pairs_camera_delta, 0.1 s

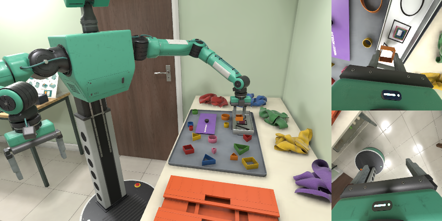R -364 158 610, 7 92 39, -68 33 -65, 110. L 448 32 1261, 7 92 39, 99 -1 -14, 40. Base. Camera 640, -7 -92 -39

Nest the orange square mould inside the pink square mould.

R: position x=+0 y=+0 z=+0 | L: position x=+23 y=-10 z=+31 rotation rx=+0.3 ry=+3.9 rz=+1.1 grip=-3 | base forward=+0 left=+0 turn_left=+0.0
